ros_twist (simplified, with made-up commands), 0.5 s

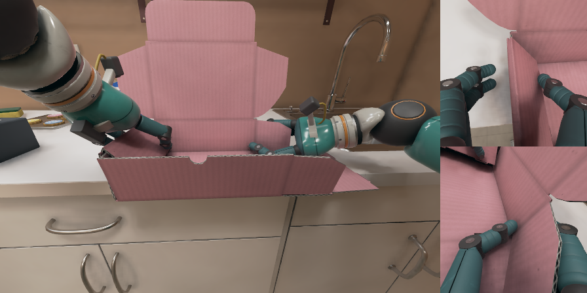R 530 -96 929, 42 85 -32, 85 -24 47, 1, tips 0 -3 142, 12 20 148, -12 10 145. L 494 129 951, 70 -10 -71, -13 -99 1, 59, tips 0 43 145, 12 -33 146, -12 -33 146. Base. Head -3 24. Camera 200 -4 1071, 92 -4 -40, -5 -100 0

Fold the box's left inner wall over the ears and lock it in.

right_twist: {linear: {x: 0.000, y: 0.000, z: 0.000}, angular: {x: 0.00, y: 0.00, z: 0.00}}
right_gripper: {position: 0.000}
right_thumb: {thumb_x: 0.000, thumb_y: 0.000, thumb_z: 0.000}
right_index: {index_x: 0.000, index_y: 0.000, index_z: 0.000}
right_middle: {middle_x: 0.000, middle_y: 0.000, middle_z: 0.000}
left_twist: {linear: {x: 0.004, y: -0.001, z: -0.038}, angular: {x: 0.00, y: 0.00, z: 0.00}}
left_gripper: {position: 0.022}
left_thumb: {thumb_x: 0.000, thumb_y: -0.030, thumb_z: -0.005}
left_index: {index_x: 0.000, index_y: 0.028, index_z: -0.003}
left_middle: {middle_x: 0.000, middle_y: 0.026, middle_z: -0.003}
cmd_vel: {linear: {x: 0.000, y: 0.000}, angular: {z: 0.000}}
head: {pan: 0.00, tilt: 0.00}
